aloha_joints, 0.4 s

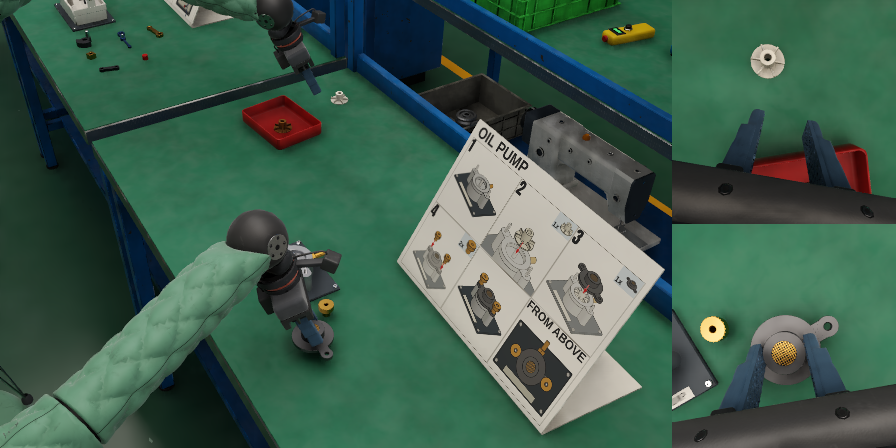R joints 82 71 -72 103 -104 85 39, 797 -537 46, 34 -6 -94, -16 -99 0, 37. L joints 114 25 -123 71 105 -58 -143, 1046 161 72, 39 -4 -92, -8 -100 0, 38. Torso joints 469. Camera 535 -1366 966, 27 73 -63, 93 -35 -1
[1.997, 0.428, -2.146, 1.233, 1.829, -1.019, -2.493, 0.34, 1.436, 1.245, -1.249, 1.796, -1.807, 1.490, 0.687, 0.34, 0.469]

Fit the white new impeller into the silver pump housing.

[1.909, 0.368, -2.125, 0.981, 1.874, -1.031, -2.628, 0.34, 1.436, 1.246, -1.248, 1.798, -1.806, 1.490, 0.687, 0.25, 0.469]
